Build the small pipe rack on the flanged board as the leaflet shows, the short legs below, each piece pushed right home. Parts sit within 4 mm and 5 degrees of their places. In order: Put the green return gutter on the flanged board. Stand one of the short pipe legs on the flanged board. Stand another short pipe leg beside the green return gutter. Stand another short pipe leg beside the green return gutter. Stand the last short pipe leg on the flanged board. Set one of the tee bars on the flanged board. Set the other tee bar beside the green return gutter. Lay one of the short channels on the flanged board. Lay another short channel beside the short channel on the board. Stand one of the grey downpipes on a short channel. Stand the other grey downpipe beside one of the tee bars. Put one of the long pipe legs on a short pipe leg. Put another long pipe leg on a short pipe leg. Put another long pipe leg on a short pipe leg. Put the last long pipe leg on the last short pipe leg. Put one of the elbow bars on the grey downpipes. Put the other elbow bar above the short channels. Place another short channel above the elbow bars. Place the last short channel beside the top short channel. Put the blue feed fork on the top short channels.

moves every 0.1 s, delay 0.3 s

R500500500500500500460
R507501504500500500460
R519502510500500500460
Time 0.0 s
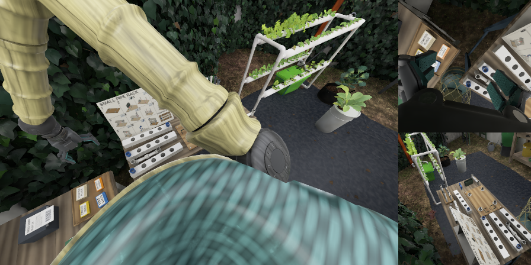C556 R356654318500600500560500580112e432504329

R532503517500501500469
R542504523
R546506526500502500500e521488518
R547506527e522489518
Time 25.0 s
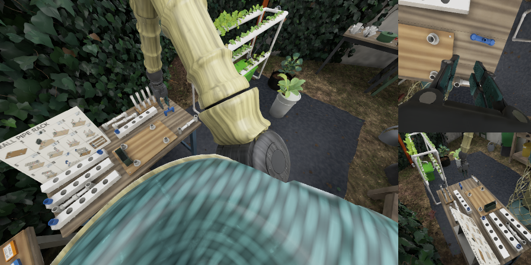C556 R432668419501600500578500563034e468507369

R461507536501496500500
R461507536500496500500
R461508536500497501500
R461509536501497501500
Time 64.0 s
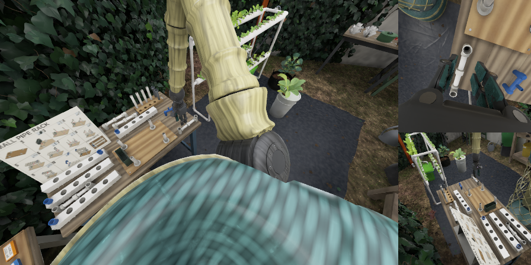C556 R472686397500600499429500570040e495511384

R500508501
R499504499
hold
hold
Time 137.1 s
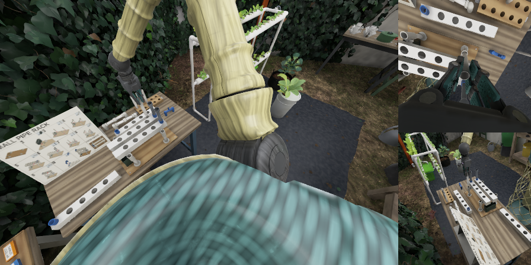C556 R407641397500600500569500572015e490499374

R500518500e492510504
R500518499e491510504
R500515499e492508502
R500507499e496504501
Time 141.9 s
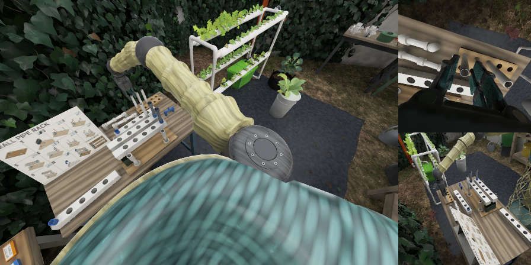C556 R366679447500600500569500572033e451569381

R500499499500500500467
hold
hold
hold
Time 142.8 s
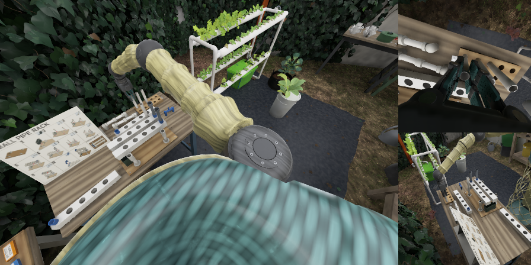C556 R365681447500600500569500572015e451570381

R500466472e512456502
R499469461
R500474454
R500478450
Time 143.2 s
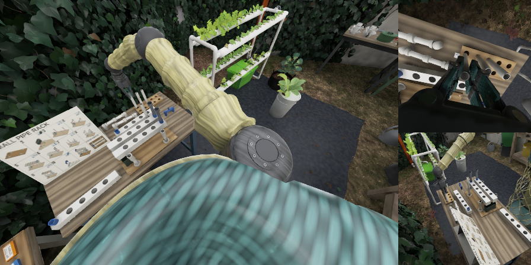C556 R366668441499600500569500572015e455555382

R500479449
R499481449
R499481449e502467487
R499482448e502469486
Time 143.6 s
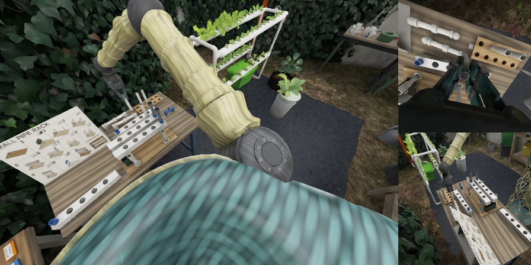C556 R366658421499600501569500572015e458535378

R500482448
R500482449
R499482449
R499482448
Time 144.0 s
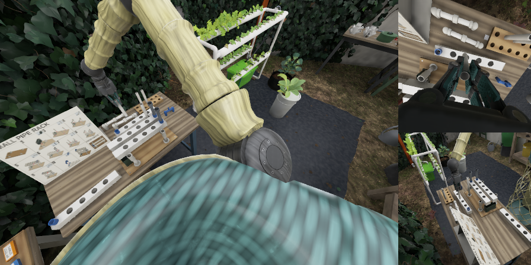C556 R366650398500600500569500572015e458520371

R499482448e498474479
R499483448e498476479
R500485450499501500500e496478478
R500489454e495481479
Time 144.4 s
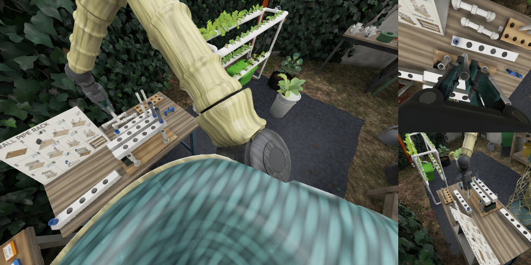C556 R366641373500600501569500572015e457507361

R499494461e494487482
R499502477e494496490
R500509491e494503498
R500509499e496505501
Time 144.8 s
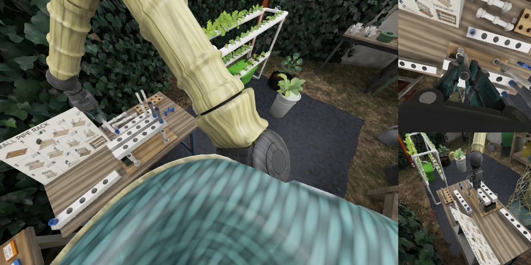C556 R366638355500600500570500572015e454498352

R500505500e498503501
hold
R500499499
hold
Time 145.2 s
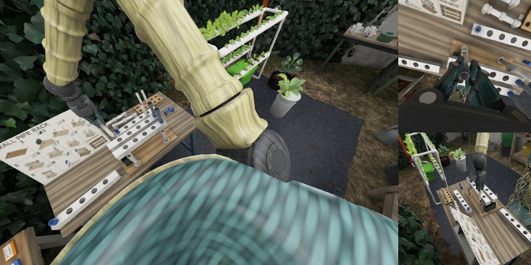C556 R366641354500600499570500572015e453499351

hold
hold
hold
R500510500
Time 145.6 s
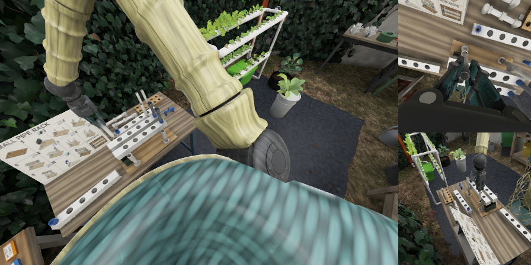C556 R366641354500600500570500572015e452499351

R500520500
R500523500
R500519500
R500518500
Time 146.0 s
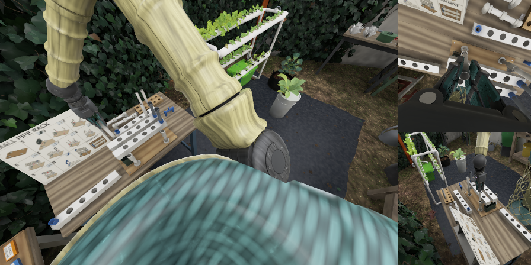C556 R366645354500600500570500572015e450502351

R500518500
R500513499
hold
hold
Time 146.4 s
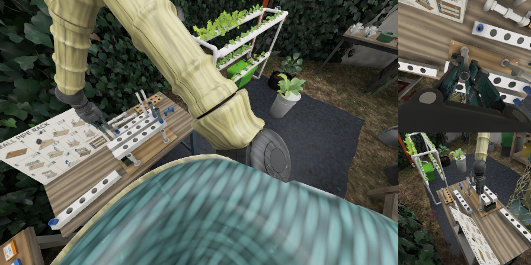C556 R366654354500600500570500571015e446507352

hold
R500504500500500500513
Re501503504
hold
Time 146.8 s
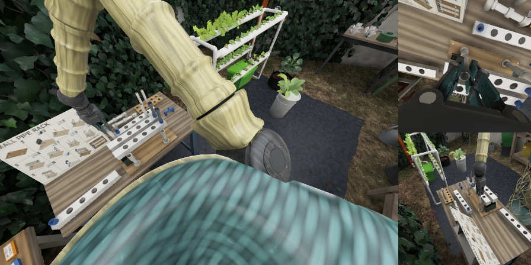C556 R365654354500600500570500572015e446507351

hold
hold
hold
hold
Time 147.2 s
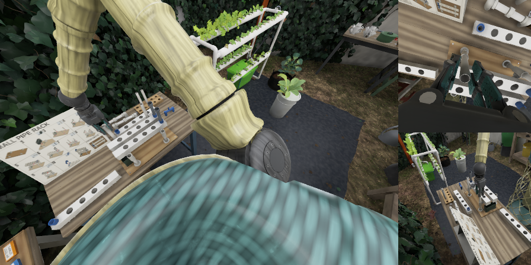C556 R366655354500600500570500571028e446508352

hold
hold
R500486500
R500473501
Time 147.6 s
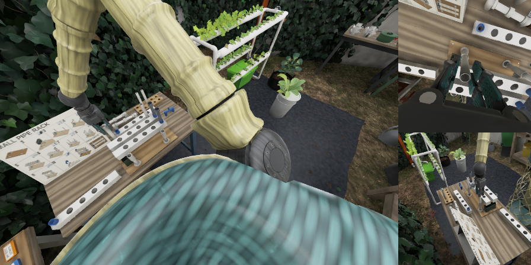C556 R366655354500600500570500571028e446508352

R501466510
R503468522
R503480537
R504496547500500500505e516512525
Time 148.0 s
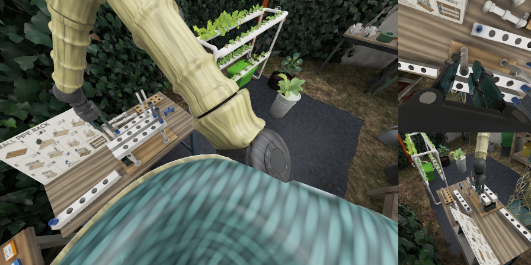C556 R366646356500600500570500572028e451502352

R504506552
R504509552
R504510550
R504511549
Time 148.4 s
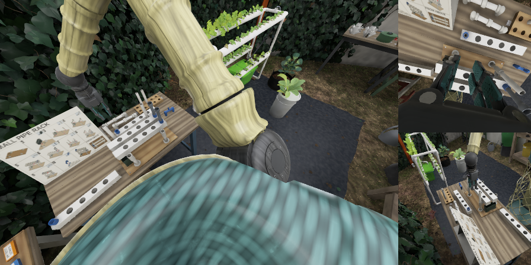C556 R367642375500600500570500572033e458505361

R504511550e508526522
R504512550
R505514550
R504513549
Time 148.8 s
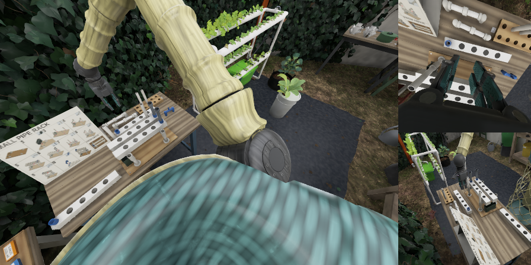C556 R370647400500600500570501572033e462515371

R503513549
R503512549
R504513549e500534515
R504514549501499500500e499536513
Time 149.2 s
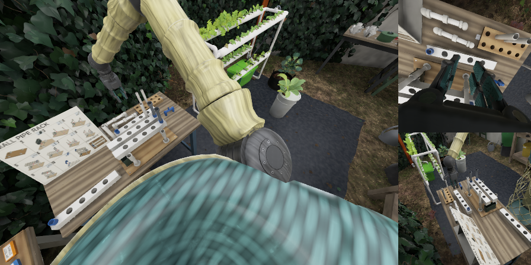C556 R371653422500600499570501572033e463528379

R505515549e496538511
R503515547501500500500e494540507
R502516540
R502517531
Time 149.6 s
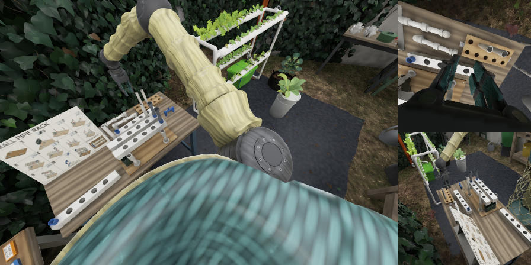C556 R373658441500600499569501572033e463544384

R501515517
R500512505
R498507500
R499503499
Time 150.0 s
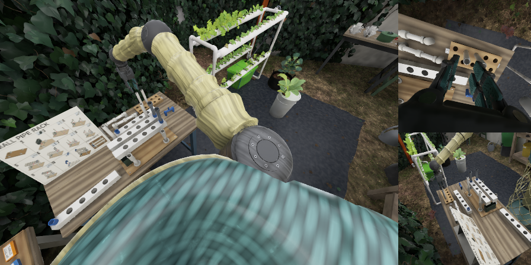C556 R374666455500600499569500572033e459560385

hold
hold
R500508499
R499517499
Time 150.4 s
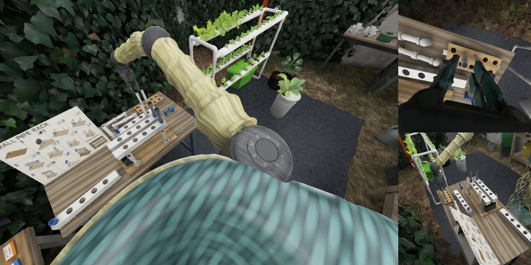C556 R374668456500600500569500572033e459561385

R499523499
R499523500
R500520500
R500515499
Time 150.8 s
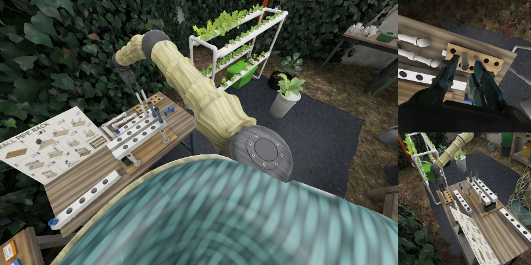C556 R374674456500600500569500572033e457566385

R499508498
hold
hold
R500498500500500500467
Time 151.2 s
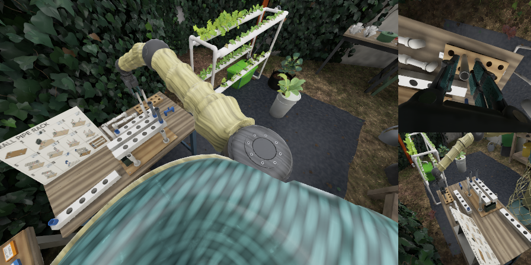C556 R374681456500600500569500572033e456572384

hold
hold
R500500499
hold
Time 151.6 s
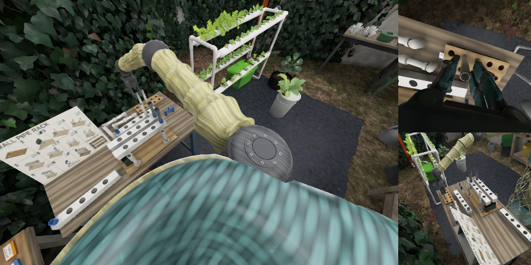C556 R374681456500600500569500572017e456572384

hold
R500487499
R500474497
R499466487e510465503
R498466474
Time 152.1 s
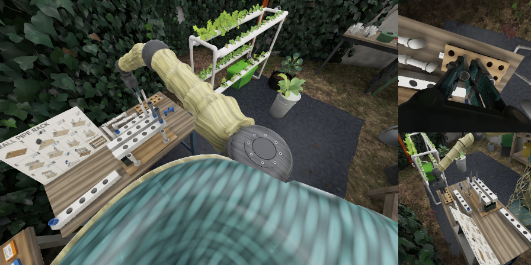C556 R374679455500600500569500572015e456570384

R497469463
R498473455
R500477451
R502478451e509458492
